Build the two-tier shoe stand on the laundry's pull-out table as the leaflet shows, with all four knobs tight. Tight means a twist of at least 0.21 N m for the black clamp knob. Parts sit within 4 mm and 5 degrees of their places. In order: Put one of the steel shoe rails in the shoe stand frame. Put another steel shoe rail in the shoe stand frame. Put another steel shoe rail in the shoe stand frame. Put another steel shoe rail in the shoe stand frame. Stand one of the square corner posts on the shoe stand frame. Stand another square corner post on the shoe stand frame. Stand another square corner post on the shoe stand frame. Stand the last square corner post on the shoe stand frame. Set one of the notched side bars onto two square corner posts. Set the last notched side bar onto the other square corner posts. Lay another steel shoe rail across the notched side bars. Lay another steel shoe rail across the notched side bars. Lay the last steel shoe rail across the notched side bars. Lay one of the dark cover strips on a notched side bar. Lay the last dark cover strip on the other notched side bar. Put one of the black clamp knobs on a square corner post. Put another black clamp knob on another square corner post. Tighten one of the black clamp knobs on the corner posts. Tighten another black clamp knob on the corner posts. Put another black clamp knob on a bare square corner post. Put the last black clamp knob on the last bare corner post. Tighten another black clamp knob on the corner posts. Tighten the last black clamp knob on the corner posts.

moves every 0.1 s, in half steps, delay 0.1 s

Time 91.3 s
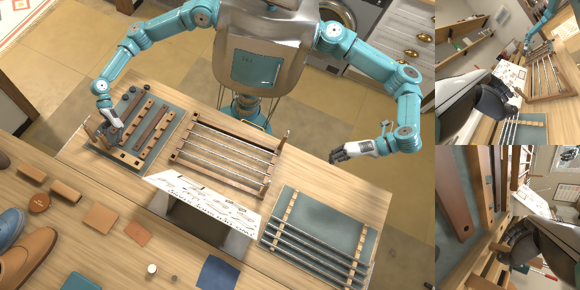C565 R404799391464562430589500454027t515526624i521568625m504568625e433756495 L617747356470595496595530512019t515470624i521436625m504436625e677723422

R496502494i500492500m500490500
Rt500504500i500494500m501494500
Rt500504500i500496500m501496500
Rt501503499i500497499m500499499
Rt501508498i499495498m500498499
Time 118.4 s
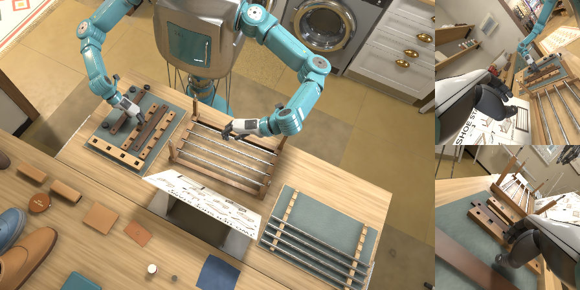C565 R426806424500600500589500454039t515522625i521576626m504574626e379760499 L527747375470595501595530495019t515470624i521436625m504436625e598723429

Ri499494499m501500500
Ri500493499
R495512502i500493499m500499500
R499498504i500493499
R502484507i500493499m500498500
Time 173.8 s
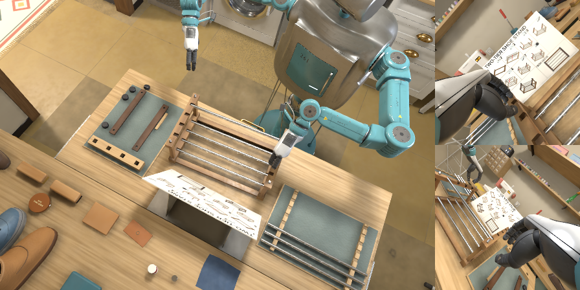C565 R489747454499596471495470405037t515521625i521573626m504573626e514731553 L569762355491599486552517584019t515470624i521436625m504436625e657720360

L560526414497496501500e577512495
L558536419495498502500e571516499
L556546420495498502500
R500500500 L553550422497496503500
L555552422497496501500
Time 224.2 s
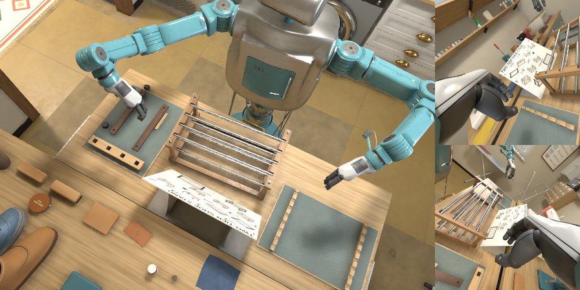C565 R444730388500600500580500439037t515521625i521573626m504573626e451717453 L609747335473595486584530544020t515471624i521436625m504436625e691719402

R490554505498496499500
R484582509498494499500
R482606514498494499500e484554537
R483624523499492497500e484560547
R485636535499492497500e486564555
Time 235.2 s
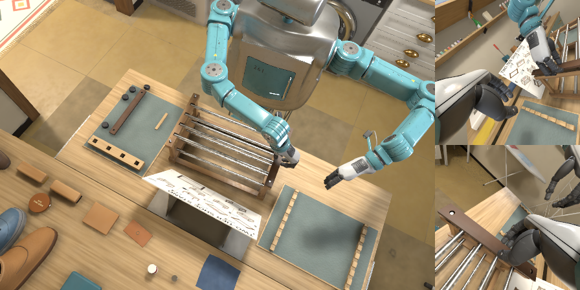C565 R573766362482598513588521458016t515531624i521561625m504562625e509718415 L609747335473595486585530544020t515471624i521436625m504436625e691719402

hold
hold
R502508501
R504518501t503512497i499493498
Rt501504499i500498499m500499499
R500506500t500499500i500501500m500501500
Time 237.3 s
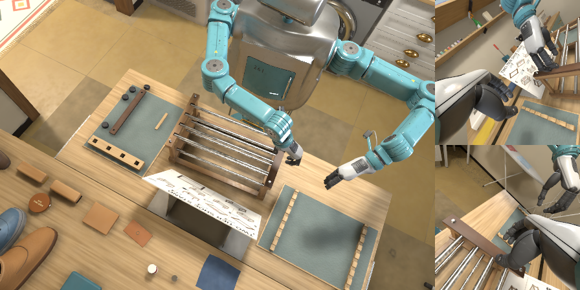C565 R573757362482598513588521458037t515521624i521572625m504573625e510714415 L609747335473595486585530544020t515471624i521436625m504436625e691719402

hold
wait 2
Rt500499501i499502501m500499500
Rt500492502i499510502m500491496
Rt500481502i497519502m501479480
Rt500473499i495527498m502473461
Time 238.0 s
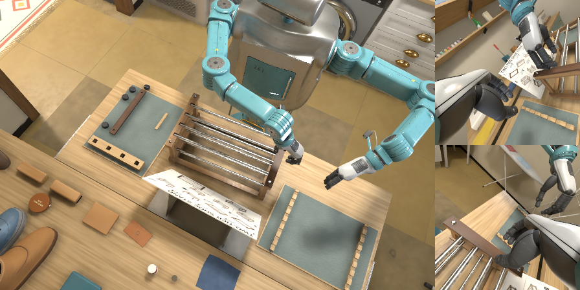C565 R573756363483598513588521458042t515516626i521579627m504566622e510711415 L609747335473595486585530544020t515471624i521436625m504436625e691719402

Rt500476497i495521497m501482458
Ri497513497m501494473
Rm501498491
Rm500500496
hold
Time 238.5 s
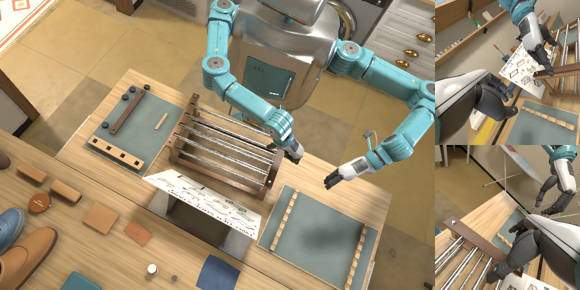C565 R573756362483598513588521458071t515489623i515605624m506543577e510711415 L609747335473595486585530544020t515471624i521436625m504436625e691719402

Rm500501498
hold
hold
R477500511t501508501i500490502
R448500523t501514501i500484502
R420500536499500497500t500515501i500484501
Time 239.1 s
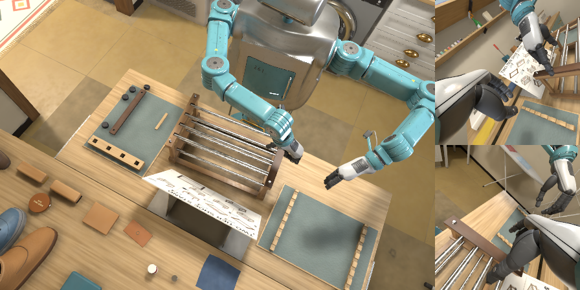C565 R571756363482598513588522458068t515490624i515603624m506544574e508711415 L609747335473595486585530544020t515471624i521436625m504436625e691719402

R407500544498500495500t500512500i500488500e385502532
R399500547t500512500i500489500
R398498549499500497500t500513500i500488500
R396500549499500497500t500512500i500489500
R397500547t500501500i500498500
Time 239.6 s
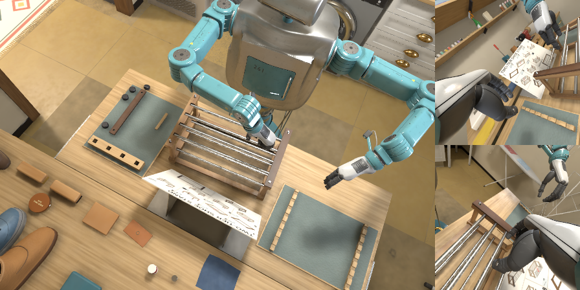C565 R548756374485598511589518458035t515512624i515580626m506544574e480712424 L609747335473595486585530544020t515471624i521436625m504436625e691718402

R397500547501500498500t500506499i500494499m500500498e414510568 L500500500
R399500547499500497500t500501500i500498500m500500501e421508573
R397500547499500497500t500504500m500500501e428510578
R396500549499500497500t500503500i500496500m500500501e435510582
R396500549t501510498i501489498m500500497e442510585
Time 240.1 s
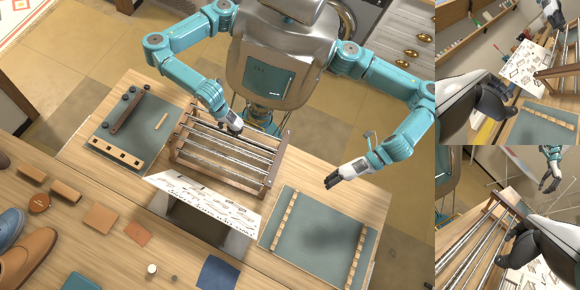C565 R521756387488599508589515457024t515519624i515573625m506543574e457716443 L609747335473595487585530544020t515471624i521436625m504436625e691719402

R399500547499500497500t500501500i500501500m499500500e450510586
R399500547m500500501e459506585
R399500547500500496500t499496501i499506501
R397500547
R397500547499500497500
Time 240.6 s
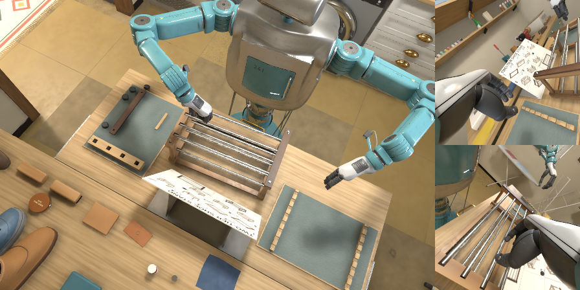C565 R492756401491599506590511457021t515522624i515573625m506543574e443719471 L609747335473595486585530544020t515471624i521436625m504436625e691718402

R397500547
R399500547499500497500
R399504547
R399512547499502497500
R402526544499502497500
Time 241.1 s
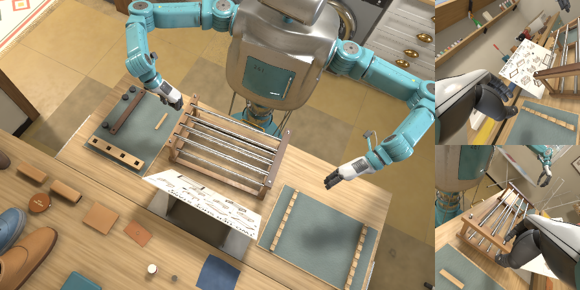C565 R465756413494600505590508457022t515521624i515573626m506543574e441720489 L609747335473595486585530544020t515471624i521436625m504436625e691718402

R407542542499500497500
R415558539498500499500
R422570537498500499500
R425576534498500499500
R427578535499500497500
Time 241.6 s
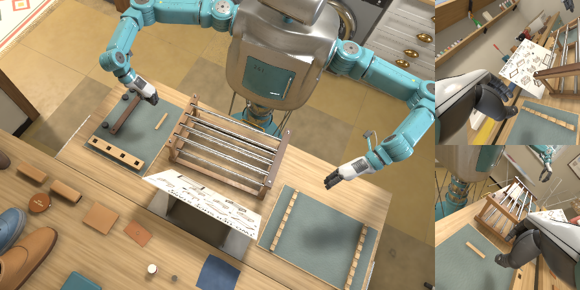C565 R444768423496600503590505456022t515521624i515573626m506543574e441723496 L609747335473595486585530544020t515471624i521436625m504436625e691718402

R427580535499500497500e501510498
R427580535498500499500
R429576531498500499500
R435574531498500499500
R445560526498502499500
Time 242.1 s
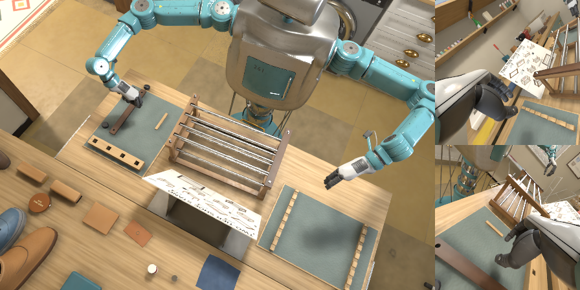C565 R425789432499600501590501456022t515521624i515573626m506543574e441727494 L609747335473595486585530544020t515471624i521436625m504436625e691719402

R461544519
R479532509
R493526502
R498516499
hold
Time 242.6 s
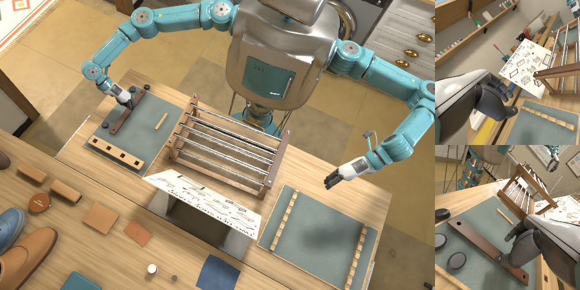C565 R416800436500600500589500455022t515521624i515573626m506543574e442732488 L609747335473595486585530544020t515471624i521436625m504436625e691718402

R500502500
hold
hold
hold
R499520502498498499500
R497538503
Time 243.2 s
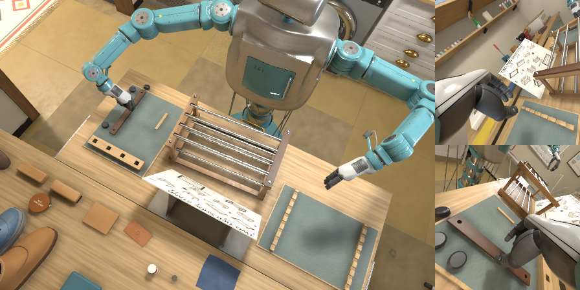C565 R416802436500600500589500455022t515521624i515573626m506543574e442733488 L609747335473595486585530544020t515471624i521436625m504436625e691718402

R497536501
R500524500
R500516500
R500516500t500503500i500497500
Rt500506500i500494500
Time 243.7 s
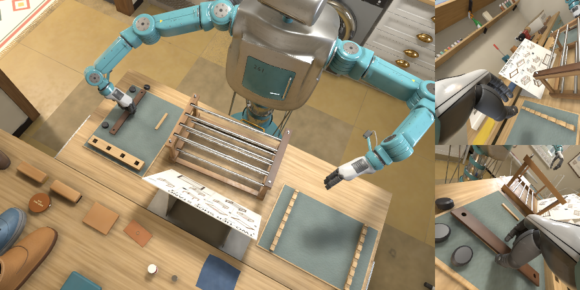C565 R416810436500600500590500456021t515522624i515572626m506543574e443737484 L609747335473595486585530544020t515471624i521436625m504436625e691718402

hold
R500500500t500505500i500494500
Rt500504500i500494500
Rt500502499i500497499
Rt500508498i501492498m500500498
Rt501514496i502487496m500500497
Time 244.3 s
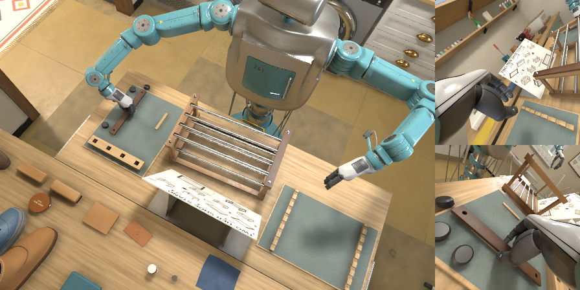C565 R416810436500600500590500456013t515526625i515566626m506543574e443737484 L609747335473595486585530544020t515471624i521436625m504436625e691718402

R500496500t501516495i502485495m500500497
R500490500t501516496i502484495m500500497
R500480500m500500497
R500472500m500500497
R513462494m500500497
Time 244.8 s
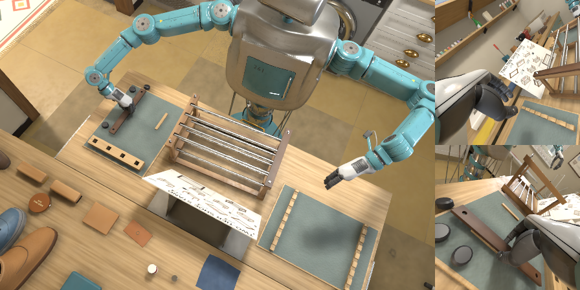C565 R416807436500600500590500456012t515528624i515565625m506544569e443736486 L609747335473595486585530544020t515471624i521436625m504436625e691718402

R533456485e492468533
R554446475500498500500m500500497
R570438468
R577430465501498498500m500500497
R580428464499498497500
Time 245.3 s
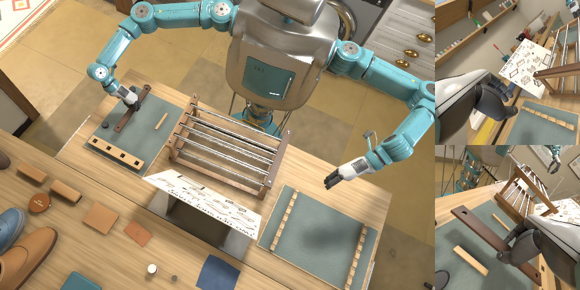C565 R426796431499600500590501457012t515528624i515565625m507544565e441729494 L609747335473595487585530544020t515471624i521436625m504436625e691719402

R580426464499496497500
R580428464m500501499
R580428464
R578428463500498500500
R581432462500496500500
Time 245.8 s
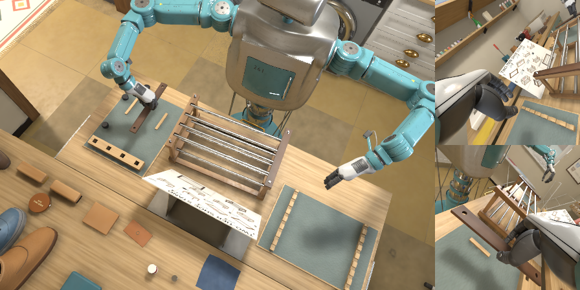C565 R449775421500600500591500458012t515528624i515565625m507545563e441724496 L609747335473595486585530544020t515471624i521436625m504436625e691719402

R586438460499496497500e498488465
R588448458e499488463
R593462456501498498500e500490455
R589478461
R575490466498498499500
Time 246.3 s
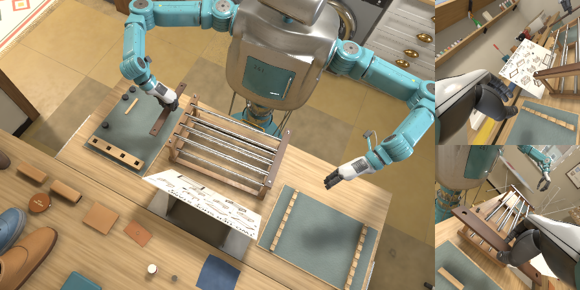C565 R470762411500600500592500461012t515528624i515565625m507545563e441722488 L609747335473595487585530544020t515471624i521436625m504436625e691719402

R551502479498498499500
R523516489
R505520498
R498512499
hold
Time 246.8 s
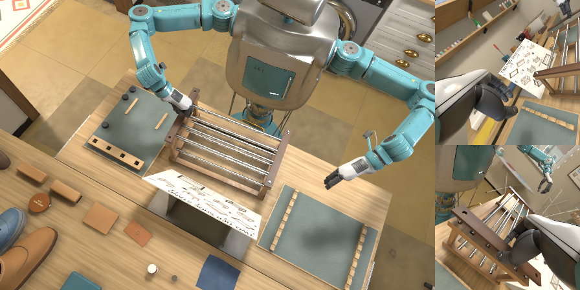C565 R481763406500600500592500462012t515528624i515565625m507545563e441723481 L609747335473595486585530544020t515471624i521436625m504436625e691719402

R500500500
hold
hold
R499506502500500496500
R499512502499502491500
R498518499
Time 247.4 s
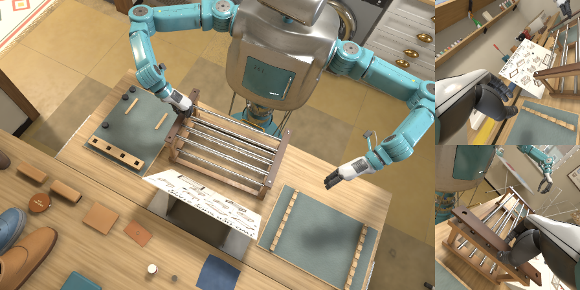C565 R481764406502600499592498462012t515528624i515565625m507545563e441724482 L609747335473595486585530544020t515471624i521436625m504436625e691719402

R500518500
R500514500
hold
hold
hold
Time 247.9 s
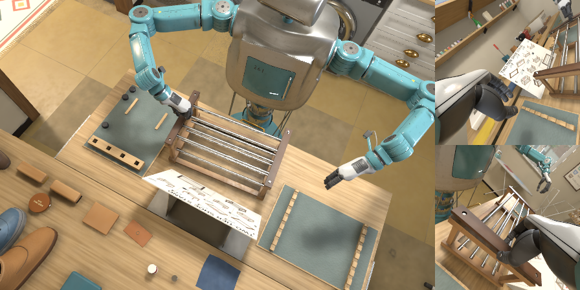C565 R481767406504600499592496461012t515528624i515565625m507545563e441725482 L609747335473595486585530544020t515471624i521436625m504436625e691719402

R503510499500498500500
R503518499t501512497i502488497
R500516500t500504499i500496499
R500506500t500499500i500501500
Rt500499500i500501500
Rt500498500i500501500
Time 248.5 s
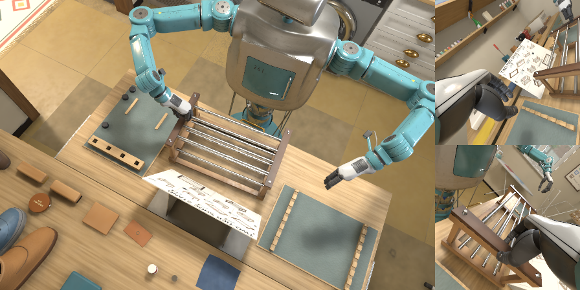C565 R481770406504600499592496462014t515527624i515566625m507545563e441726482 L609747335473595486585530544020t515471624i521436625m504436625e691719402

Rt500498500i500502500
Rt500495500i500505500m500500502
Ri500505500m500499506
hold
Rm500500506
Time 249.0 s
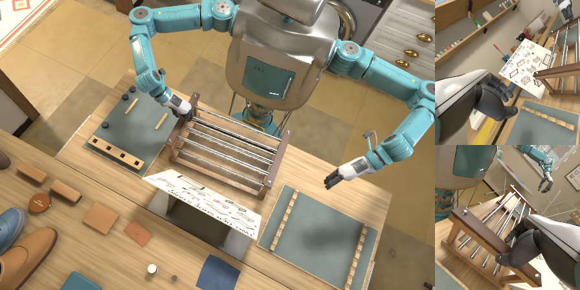C565 R481770406504600499592496462021t515522624i515571625m507544565e441726482 L609747335473595486585530544020t515471624i521436625m504436625e691719402

R500484500m500500506
R500464500
R500456500
R500460500
R500468500
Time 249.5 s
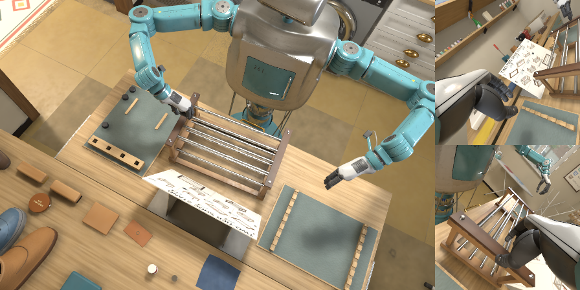C565 R481763406504600499592496462023t515521624i515573626m507544574e441723482 L609747335473595486585530544020t515471624i521436625m504436625e691719402

R500472500
R500480500e500486500
hold
hold
hold
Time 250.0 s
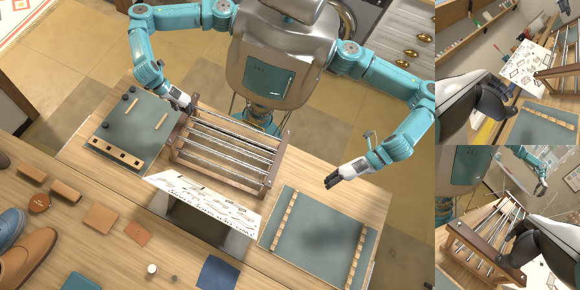C565 R481758406504600499592496462023t515521624i515573626m507544574e441721481 L609747335473595486585530544020t515471624i521436625m504436625e691718402

hold
B499499499
B496492492
B491481482
B485469472
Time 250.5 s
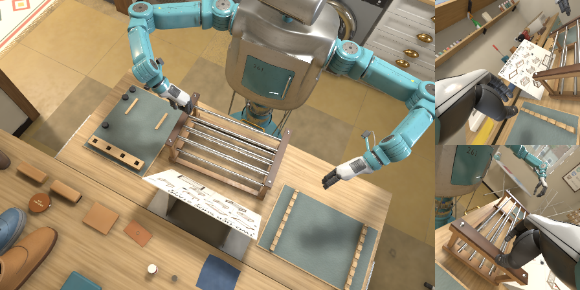C565 R477758411504600499591496459023t515521624i515573626m507544574e439721488 L603747336473595487586530542020t515471624i521436625m504436625e686718402

B480459463
B476452456
B473448451
B472445449
B472446449
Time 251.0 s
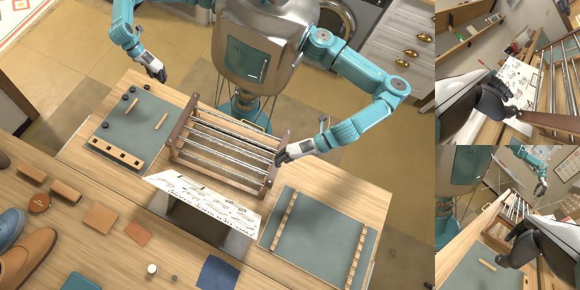C565 R451758448504600498584496446023t515521624i515573626m507544574e427721523 L565747355471595492591530528020t515471624i521436625m504436625e661718406

B474449452
B477455458
B481462465
B486472474
B492484485
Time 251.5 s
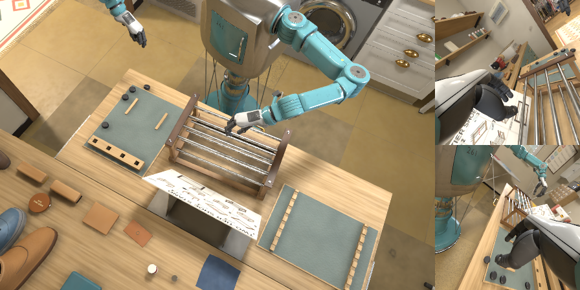C565 R430758492504600497574496433023t515521624i515573626m507544574e418721572 L527747382471595496595530513020t515471624i521436625m504436625e628718417

hold
hold
hold
hold
hold
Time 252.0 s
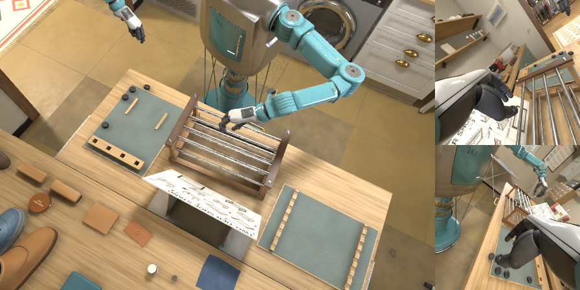C565 R429758495503600498573496432023t515521624i515573626m507544574e418721580 L524747384470595497595530512020t515471624i521436625m504436625e624718419

hold
hold
Li500499500
Lt500506502i501491502m500496501
Lt500520503i501478503m500484503
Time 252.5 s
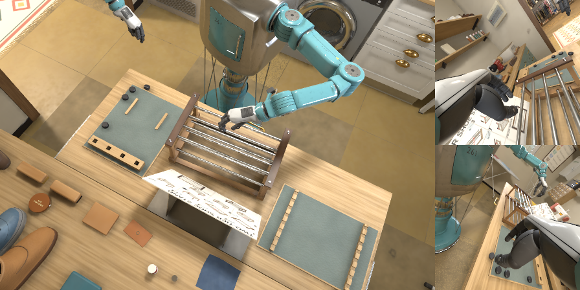C565 R429758496503600498573496432023t515521624i515573626m507544574e417721580 L524747384470595497595530511021t515471624i521435625m504435625e624718419

Lt500532501i502466500m501474503
Lt501533497i502469497m502466499
Lt501522496m502475498
Lm501485497
hold
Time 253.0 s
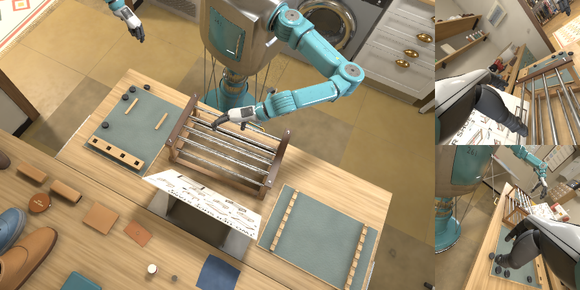C565 R429758496503600498573496432023t515521624i515573626m507544574e417721580 L524747384470595497595530511096t515510624i524397625m506397626e624718419

hold
Ri500501500
Rt500495501i501507501m499500507
Rt500484502i503517502m498505525
Rt500476501i507526500m498529545
Rt501475498i507523498m502552541
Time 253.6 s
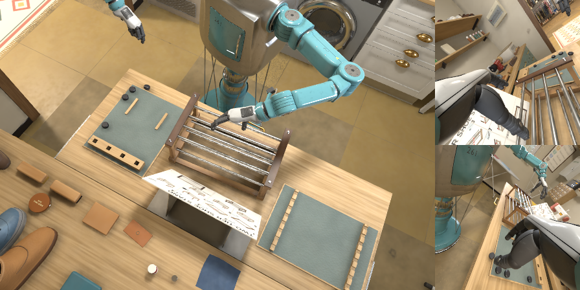C565 R429758496503600498573496432033t515514626i516582627m504543584e417721580 L524747384470595497595530511096t515512623i524396625m506394625e624718419

Rt501483497i503512497m502550523
Ri502506498m500531505
Rt500496499m500517500
Ri501504499
R497498501500502500500 L493500506t500497501i500503500m500504500
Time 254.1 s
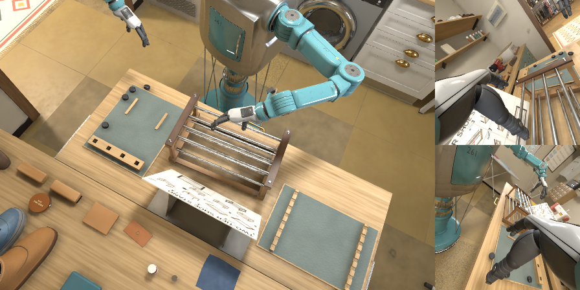C565 R429758496503600498573496432096t515488623i523604625m507603625e417721580 L524747384470595497595530511096t515512623i524396625m506394625e624718419

R487496501496510499500 L476500525496502499500t500491501i500509500m500510500
R475492503494520498500 L455500547493504497500t500489501i500510500m500512500
R466488504493528497500 L437498566491504496500t500488500i500507499m500512500
R462486505491532496500 L429498576491504496500t500489500i500508499m500512500
R459484506489534496500 L425500579488506498500t500488500i500511500m500512500
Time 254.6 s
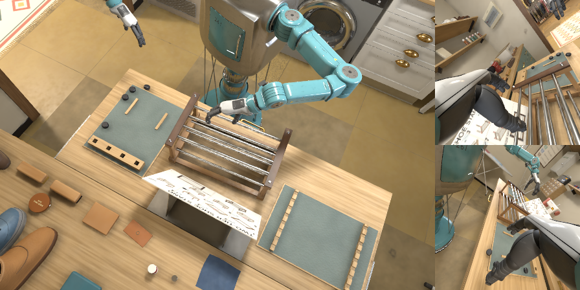C565 R423756496504600493562492422096t516488623i524606624m507606625e419721586 L514747395472596492596528508075t516498624i523409626m506408625e618718415

R457484505489534496500 L425500581488506498500t500487500i500511500m500512500
R457484505491534496500 L425500581491506496500t500495500i500502500m500502500e425488467
R459486506491534496500 L424500578491506496500t500501500i501500500m500501500e418482469
R459486506490534498500 L424500578489504496500t500498500i500504500m500503500e406486471
R460486504490534498500 L425502581488504498500i500505500e398492476
